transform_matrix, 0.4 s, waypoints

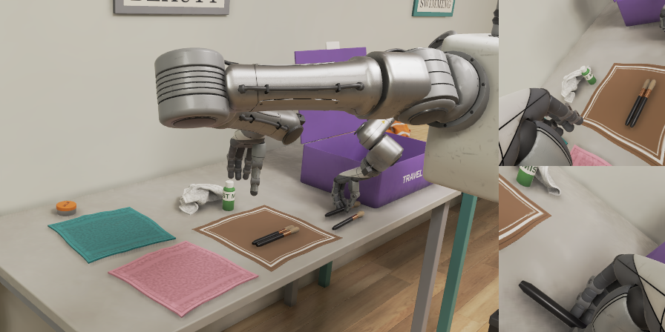R 552 -286 24, 0 0 -100, 100 2 0, 10, tips 17 39 133, 24 66 135, 6 66 135, -11 65 132. L 482 218 233, -5 2 -100, -87 48 5, 104, tips 9 10 133, 25 -112 135, 7 -113 135, -11 -113 131. Base. Camera -357 1099 667, 66 -69 -31, -71 -71 7
right matrix: -0.018 1.000 -0.001 0.552 1.000 0.018 -0.001 -0.286 -0.001 -0.001 -1.000 0.024; gripper: 0.010; thumb: 0.017 0.039 0.133; index: 0.024 0.066 0.135; middle: 0.006 0.066 0.135; ring: -0.011 0.065 0.132
left matrix: -0.482 -0.875 -0.048 0.482 -0.876 0.481 0.022 0.218 0.003 0.053 -0.999 0.233; gripper: 0.104; thumb: 0.009 0.010 0.133; index: 0.025 -0.112 0.135; middle: 0.007 -0.113 0.135; ring: -0.011 -0.113 0.131
base: 0.000 0.000 0.000

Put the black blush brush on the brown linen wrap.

right matrix: -0.018 1.000 0.010 0.551 1.000 0.018 0.002 -0.278 0.002 0.010 -1.000 0.041; gripper: 0.000; thumb: 0.017 0.045 0.131; index: 0.024 0.062 0.134; middle: 0.006 0.064 0.134; ring: -0.011 0.063 0.131
left matrix: -0.482 -0.875 -0.048 0.482 -0.876 0.481 0.023 0.218 0.003 0.053 -0.999 0.232
